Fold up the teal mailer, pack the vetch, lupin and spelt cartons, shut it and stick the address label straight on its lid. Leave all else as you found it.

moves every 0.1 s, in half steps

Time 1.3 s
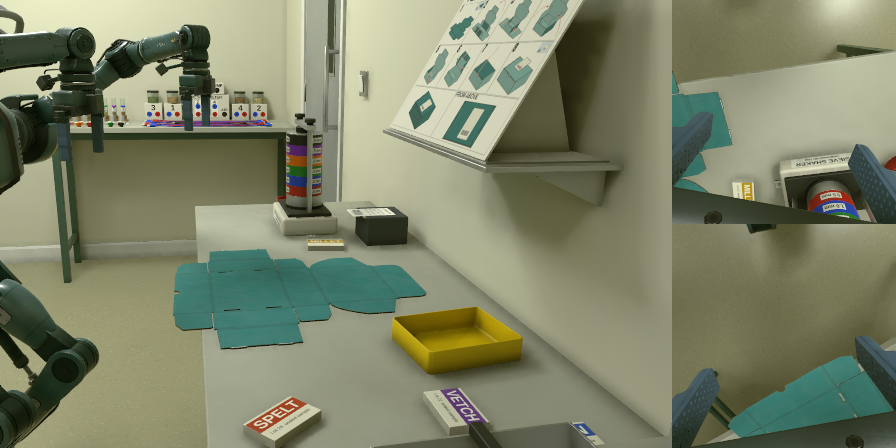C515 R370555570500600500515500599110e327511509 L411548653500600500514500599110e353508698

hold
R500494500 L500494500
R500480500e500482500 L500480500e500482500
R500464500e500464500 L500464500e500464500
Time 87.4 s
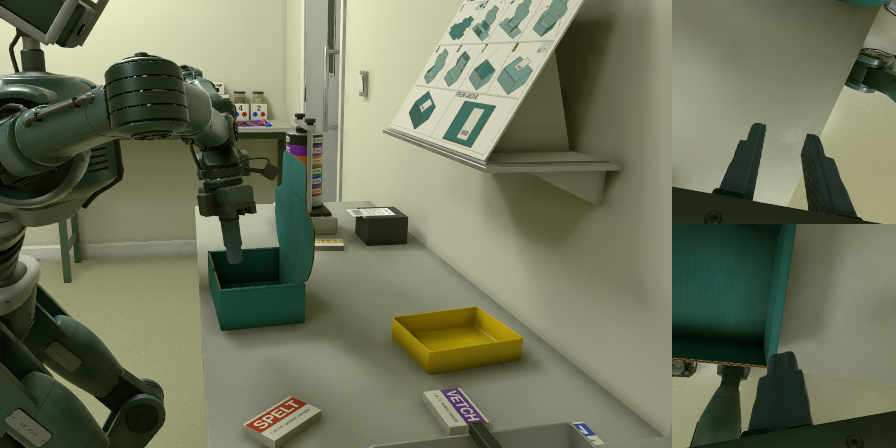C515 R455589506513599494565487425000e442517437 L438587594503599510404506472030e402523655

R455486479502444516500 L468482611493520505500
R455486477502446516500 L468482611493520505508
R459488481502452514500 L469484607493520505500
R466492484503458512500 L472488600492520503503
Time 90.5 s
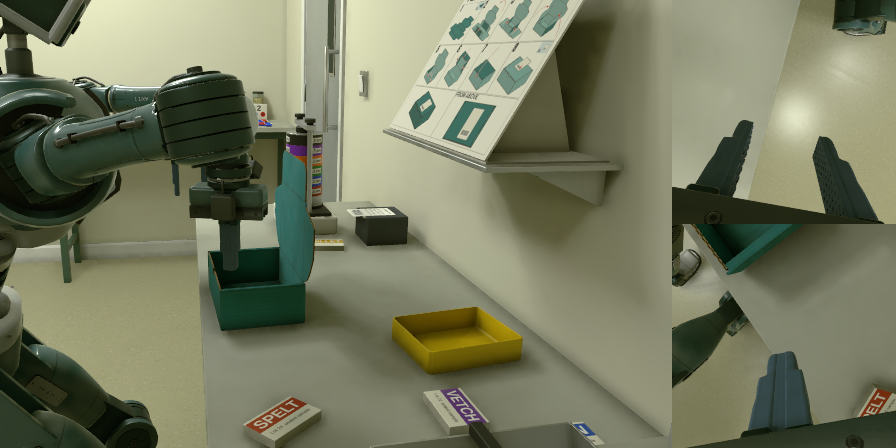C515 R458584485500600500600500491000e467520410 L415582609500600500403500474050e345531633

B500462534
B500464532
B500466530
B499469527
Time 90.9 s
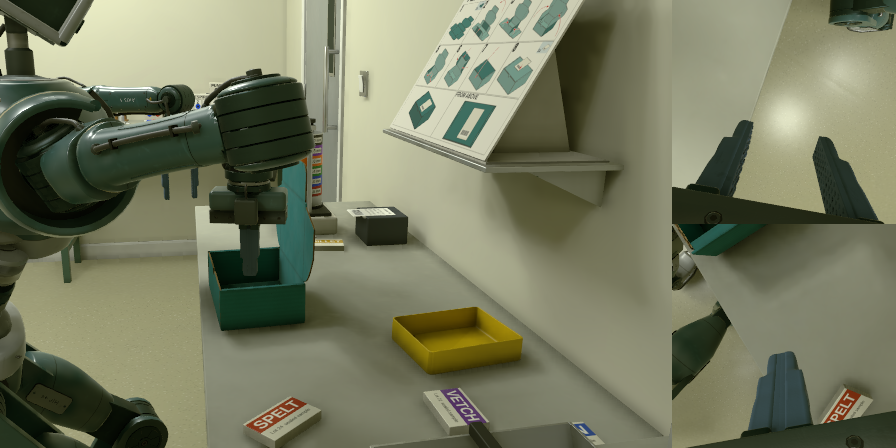C515 R467585479500600500600500502000e482520406 L412582597500600500407500464050e339531616

B499472525
B500476522
B500480518
B500484514
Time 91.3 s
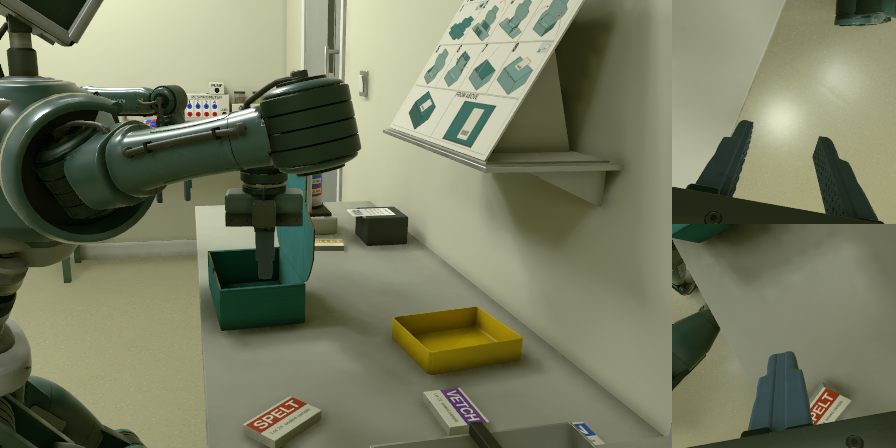C515 R472585476500600500600500509000e493520404 L410582591500600500409500458050e336531604

B499488510
B500493506
L500500500
hold
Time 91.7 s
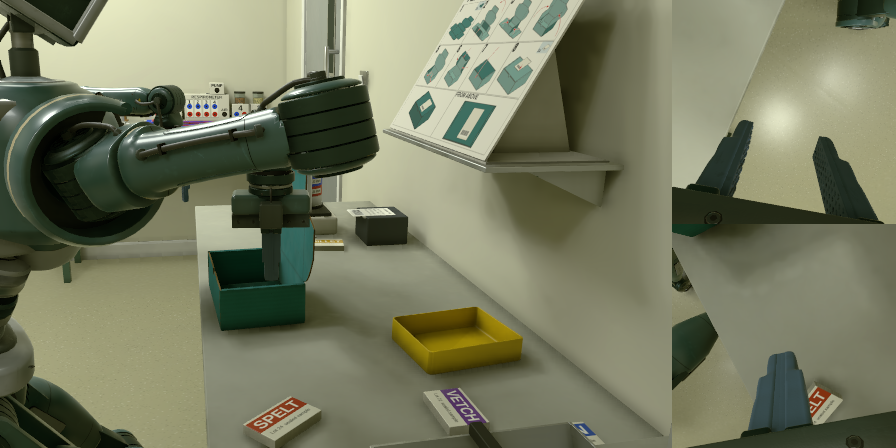C515 R474585475500600500599500511000e496520404 L409582588500600500410500456050e336531601

hold
hold
hold
hold
R511508489500498500510
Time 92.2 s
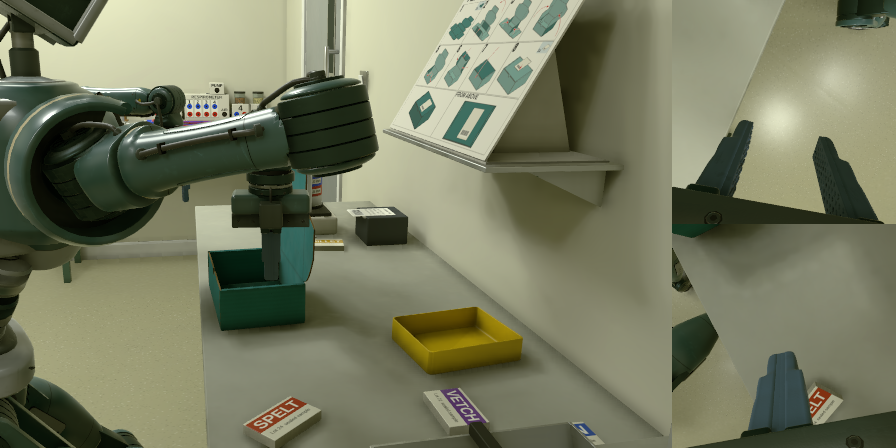C515 R474584475500600500599500511000e496520404 L409582588500600500410500456050e336531601

R527516474500496500512
R551530453500496500500
R571540439500494500512
R585546437500494500500
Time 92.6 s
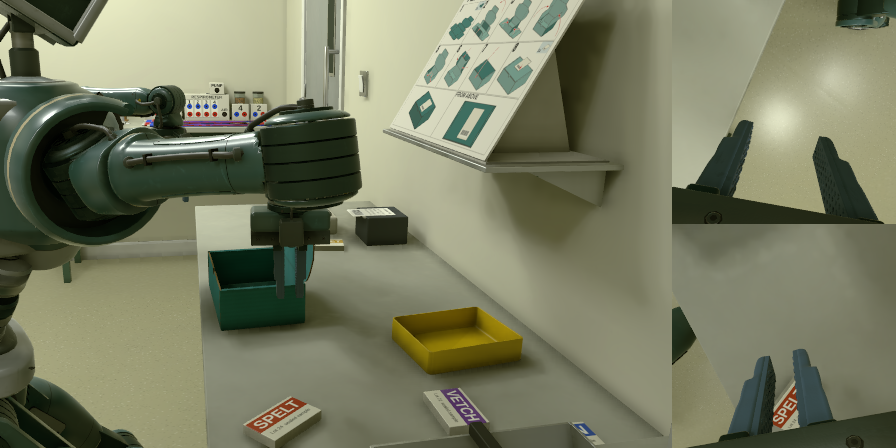C515 R484590467500600500599500514021e491527392 L409582588500600500410500456050e336531601

R591550442498496500516
R596548450
R601544457500498500518
R604540463
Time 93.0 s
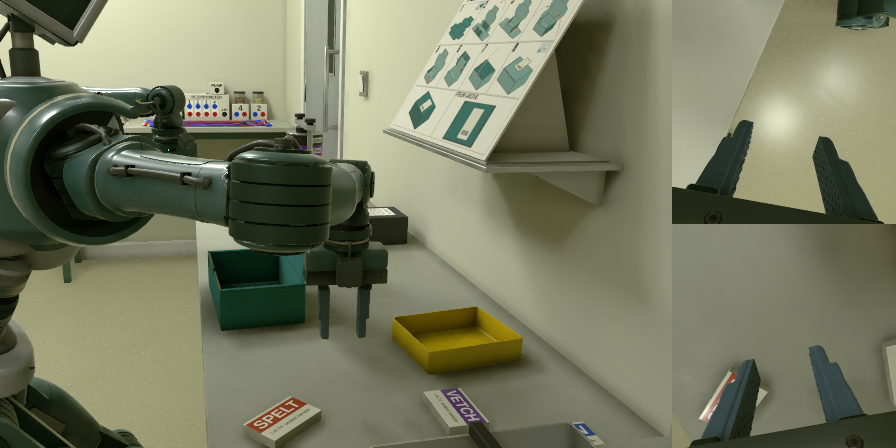C515 R504600457499600500599501516045e486534384 L409582588500600500410500456050e336531601

R601536467500498498519e507498511
R597530470500496498500e512492515
R595524470500494498518
R587522469500492498500
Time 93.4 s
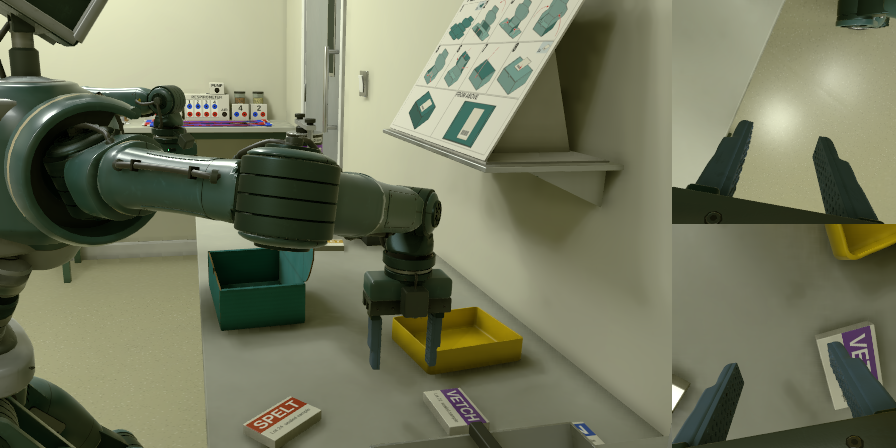C515 R525607450499600500598501519073e488534387 L409582588500600500410500456050e336531601

R577520472500492498509
R556514481500492498500
R533508490500494500500
R516502496
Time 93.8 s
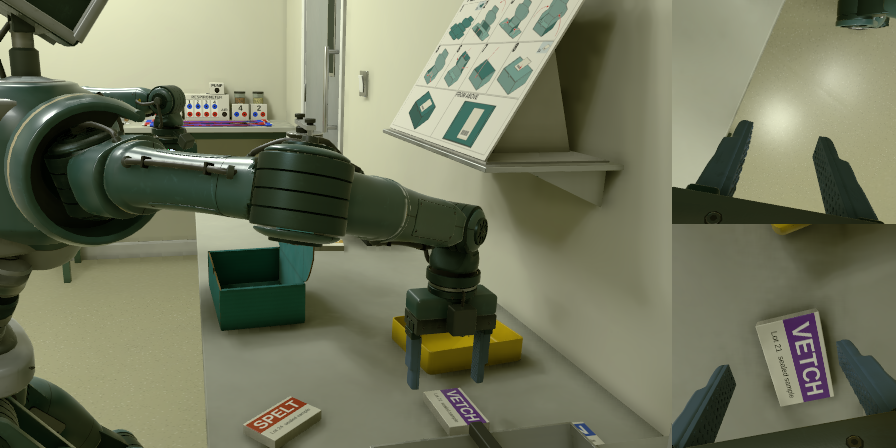C515 R537610445500600500597500524082e490534390 L409582588500600500410500456050e336531601

hold
hold
hold
hold
R505508491
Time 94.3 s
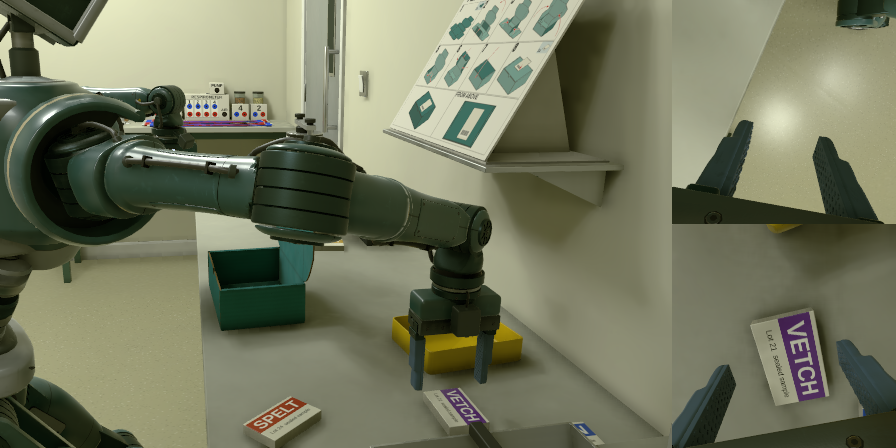C515 R538610445500600500597500524082e491534390 L409582588500600500410500456050e336531601

R510518481500500500497
R509536477
R508544481500500498497
R505536489
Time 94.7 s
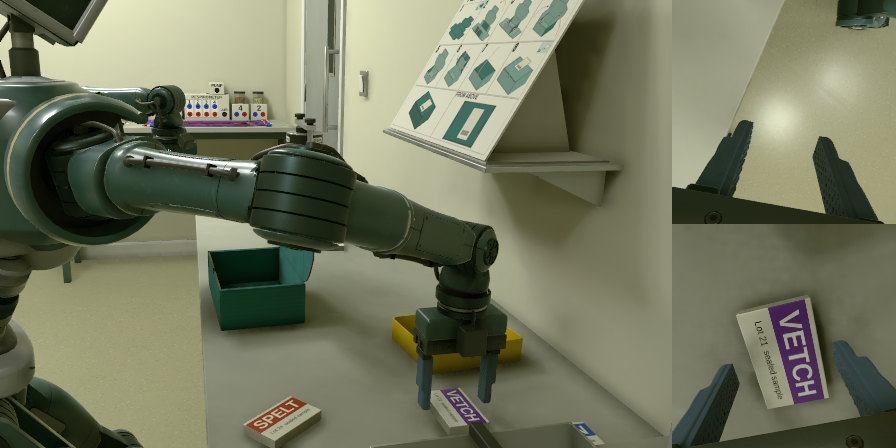C515 R540616441500600500597500524076e491535390 L409582588500600500410500456050e336531601

R504520498
hold
R500502500
hold
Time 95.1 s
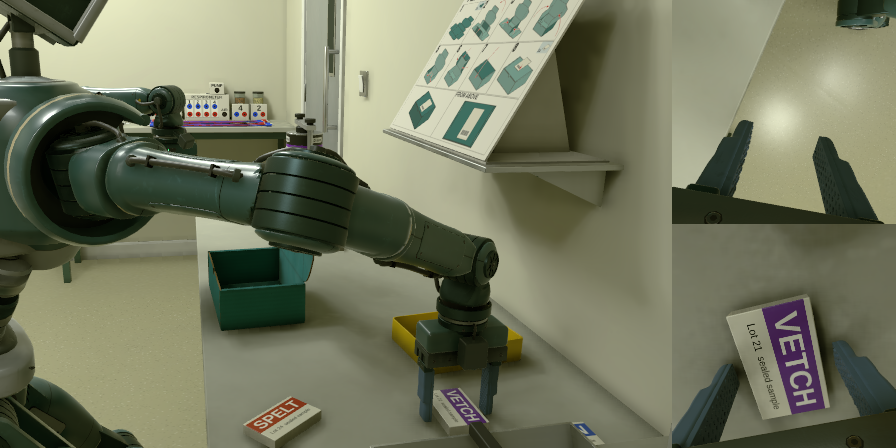C515 R540619441500600500597500524076e491536391 L409582588500600500410500456050e336531601

R500500500500500500497
hold
R500500500500500500497
hold
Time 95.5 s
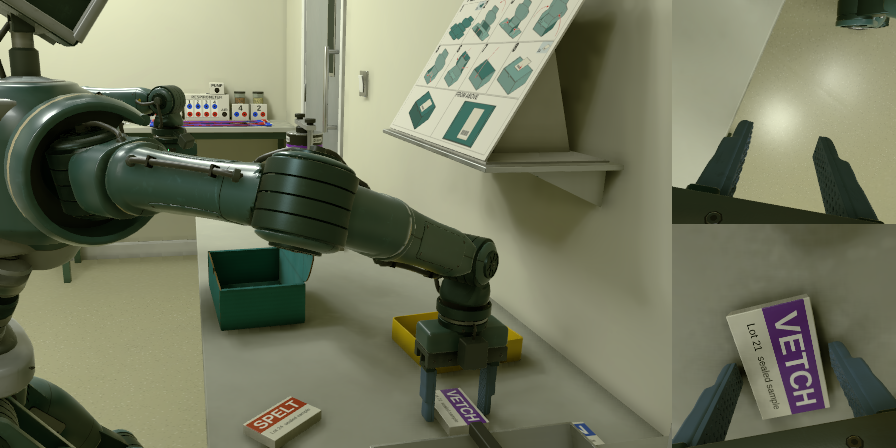C515 R540619441500600500597500524070e491536391 L409582588500600500410500456050e336531601

R500500500500500500497
hold
R500500500500500500497
hold
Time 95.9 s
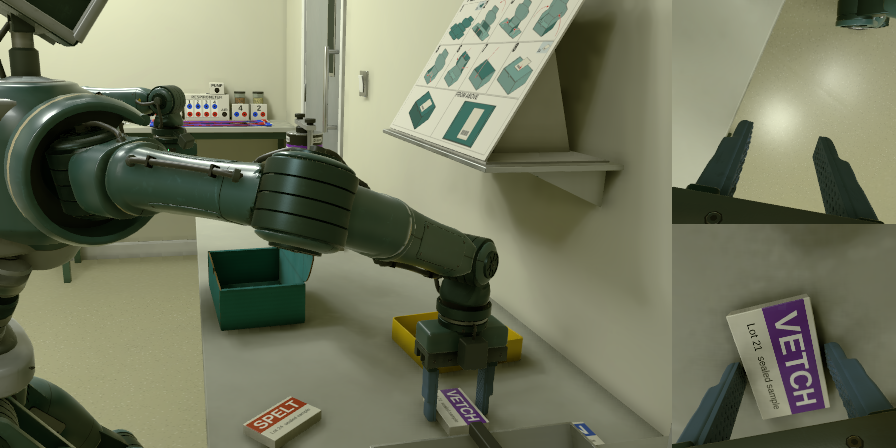C515 R540619441500600500597500524064e491536391 L409582588500600500410500456050e336531601

R500500500500500500497
hold
R500500500500500500497
hold
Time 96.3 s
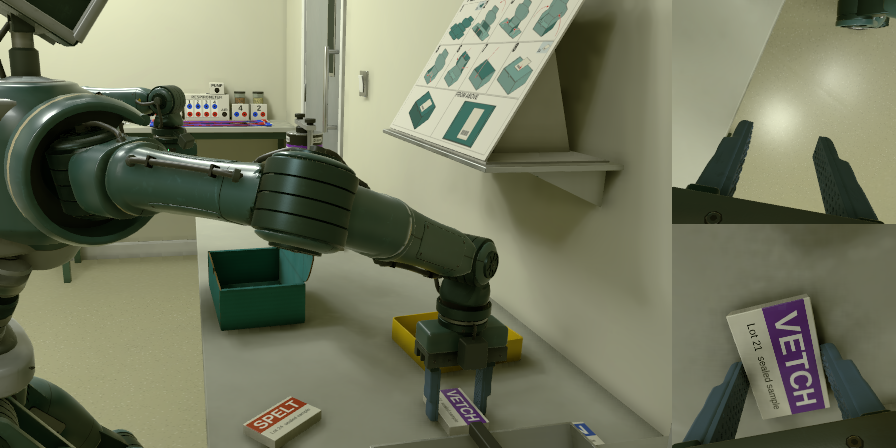C515 R540619441500600500597500524058e491536391 L409582588500600500410500456050e336531601

R500500500500500500497
hold
R500500500500500500497
hold
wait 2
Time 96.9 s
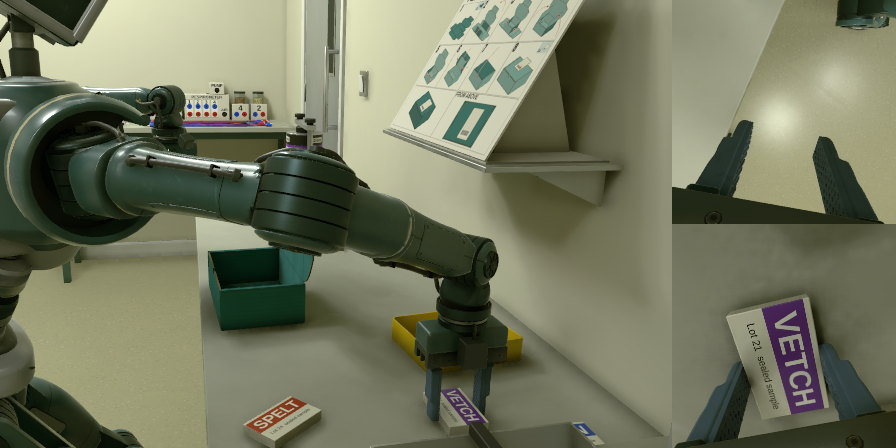C515 R540619441500600500597500524055e491536391 L409582588500600500410500456050e336531601

R494482503
R483464506500498500500
R446458517500496500500
R407466528500494500500
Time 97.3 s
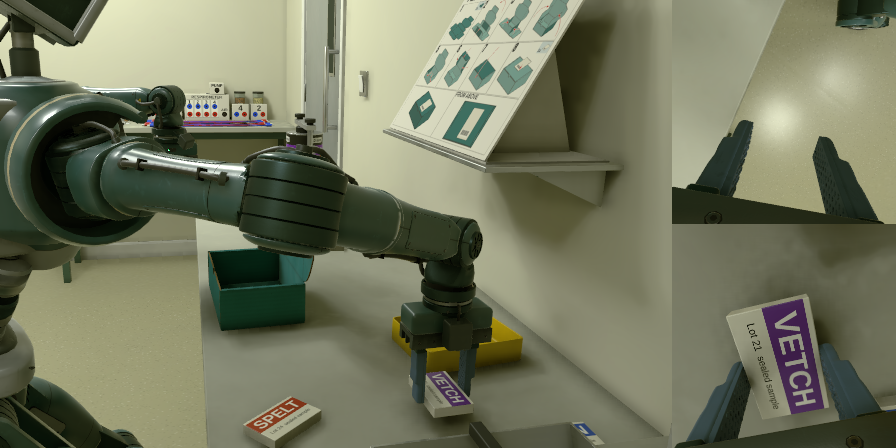C515 R532613443500600500597500526055e489535388 L409582588500600500410500456050e336531601

R386472541500494500500
R383476547
R384476553
R386476559500502502500
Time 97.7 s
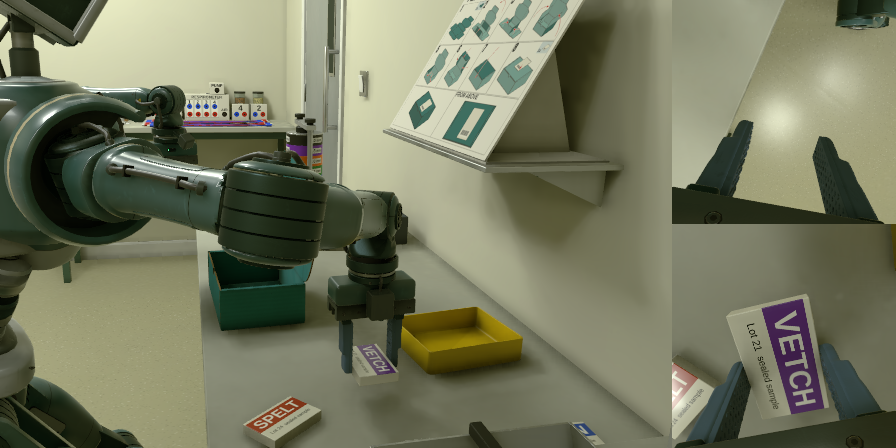C515 R508607453501600500596499528055e485536383 L409582588500600500410500456050e336531601

R387474565500504502500
R394474570
R397472575500504502500e548472564
R401470581502506502500e553462586
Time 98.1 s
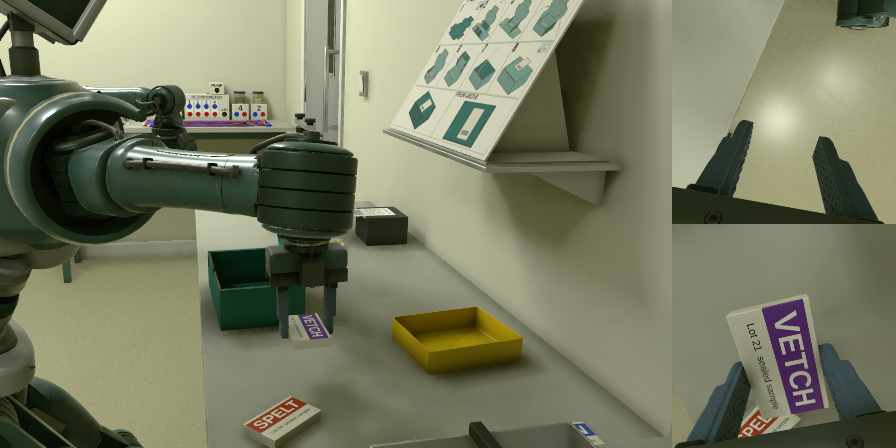C515 R485601467500600500597500525055e491533392 L409582588500600500410500456050e336531601

R406470586
R411470592500502500500
R420472603500498500500
R431476609e527464654
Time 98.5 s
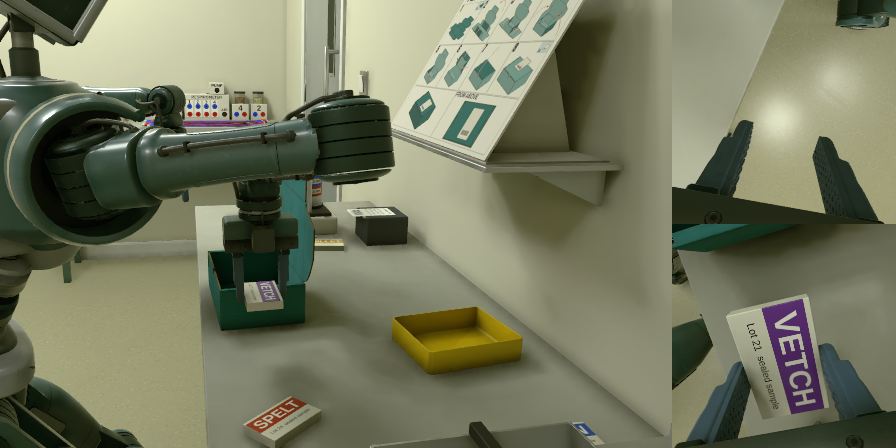C515 R468595487501600500597499525055e502525418 L409582588500600500410500456050e336531601

R440480618500496502500e510470658
R453484623500496502500e494478648
R465490625502496502500
R476496630502496500500
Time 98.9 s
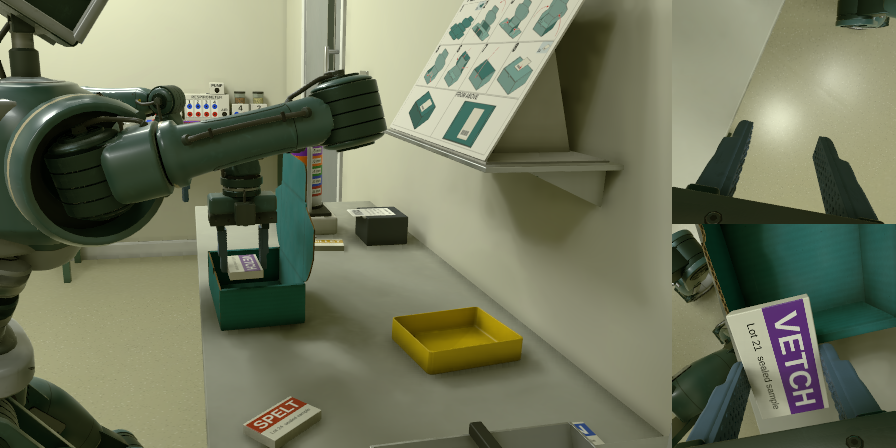C515 R458593512500600500596500527055e501520449 L409582588500600500410500456050e336531601

R484502629
R491504624
R496504599
R498502567
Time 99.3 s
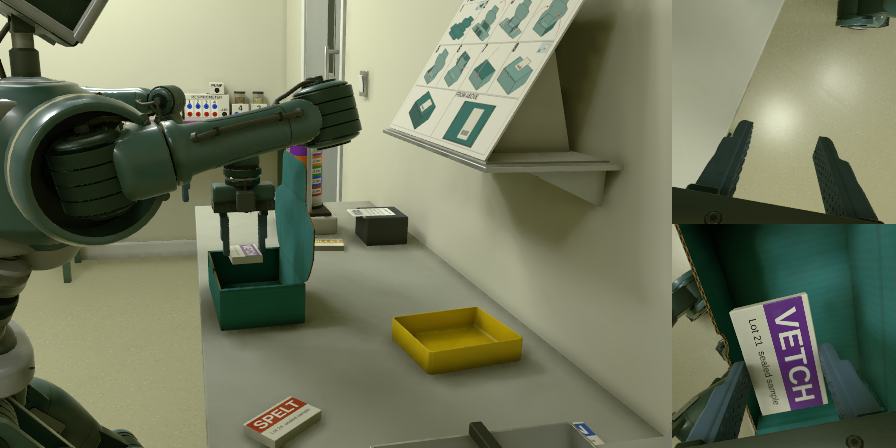C515 R455593534500600499596500528055e495523470 L409582588500600500410500456050e336531601

R502502534
hold
hold
hold
